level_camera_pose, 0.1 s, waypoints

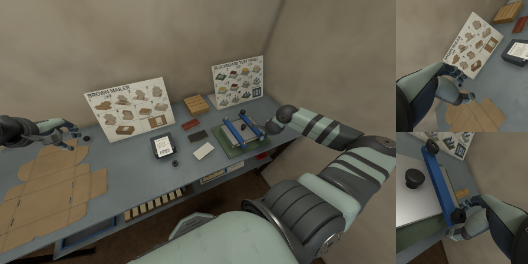R 363 591 428, 0 100 -1, 62 1 79, 61, tips 12 3 104, 20 77 105, 5 77 105, -8 34 53. L -391 346 228, 0 100 0, 23 1 -97, 36, tips 12 -15 104, 20 -63 105, 6 -63 105, -8 -34 55. Base. Head -23 53. Camera 695, 0 80 61, 100 0 0
R591648357500600499562501579061t500500500i500500500m500500500r500500500 L402587307500600500523501403036t500500500i500500500m500500500r500500500 B500500500 E500500

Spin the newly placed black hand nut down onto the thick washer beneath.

R591648357501600499562501579064t500498500i500501500m500502500r500499502 L402586307500600501523501403035i499500500 B499501500 E503500
